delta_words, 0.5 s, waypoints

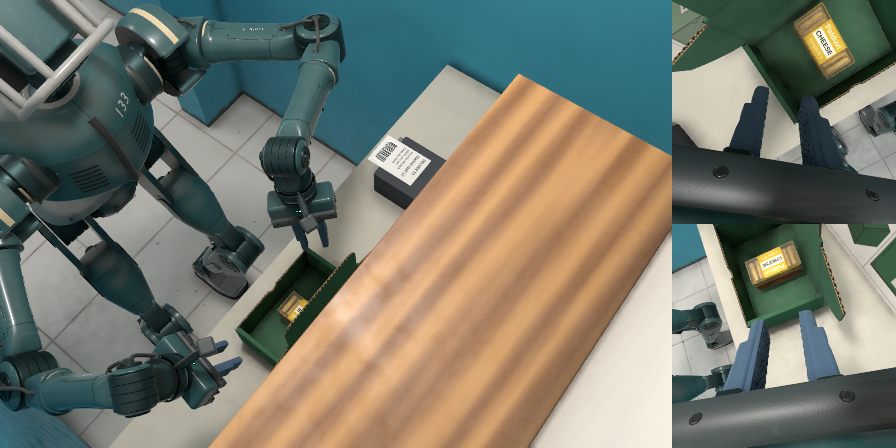R -244 1105 319, 44 78 44, 67 5 -74, 26. L -106 1133 536, 14 96 -26, -99 12 -10, 26. Base. Camera 1362, -5 89 45, 100 6 0

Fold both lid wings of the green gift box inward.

R right 51 down 9 near 2 tipnear 20 ccw 7 tipleft 16 L right 70 up 12 near 5 tipaway 10 cw 31 tipleft 2 B500500500
